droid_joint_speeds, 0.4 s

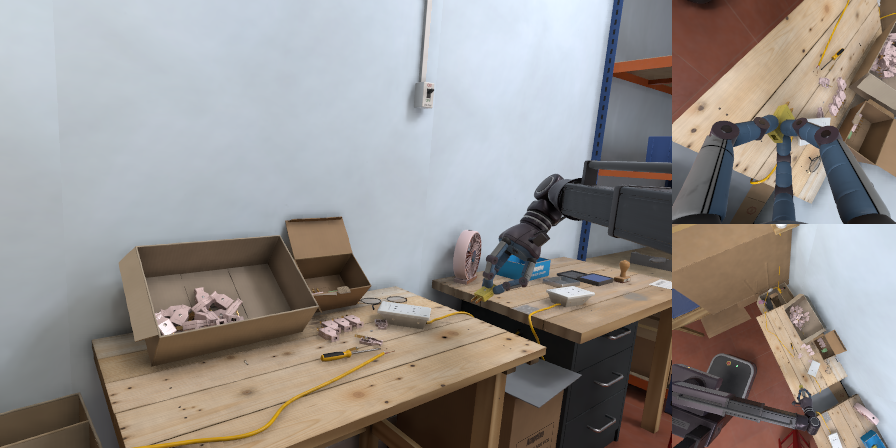R joints 84 171 171 35 -104 -55, 260 -703 133, 53 31 -79, 80 -48 35, 9, tips 0 -16 145, 3 2 144, -15 9 146. Torso joints 398. Camera 438 244 392, 17 -97 -16, -98 -18 5

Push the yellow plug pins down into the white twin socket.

[-0.25, -0.113, -0.113, -0.39, 1.27, 0.56, 1.00, 0.000, 0.000, 0.000, 0.000, 0.000, 0.000, 0.000, 0.000, 0.000, 0.001]
